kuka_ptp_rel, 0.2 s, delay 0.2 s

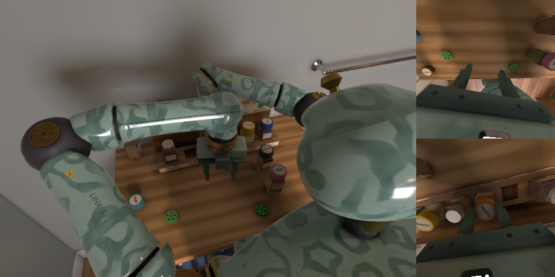R joints 110 -9 -84 48 -130 121 17, 585 60 111, 0 0 -100, 1 100 0, 45. L joints 130 31 -95 124 146 -103 108, 380 91 147, 0 1 -100, -26 -97 -1, 58. Torso joints 218. Base. Camera 60 209 609, 70 -19 -69, -28 -96 -2

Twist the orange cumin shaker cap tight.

R: PTP_REL {A1 0.06, A2 0.16, A3 -0.12, A4 0.43, A5 0.17, A6 -0.30, A7 -0.55}
R: GRIP(59.6)
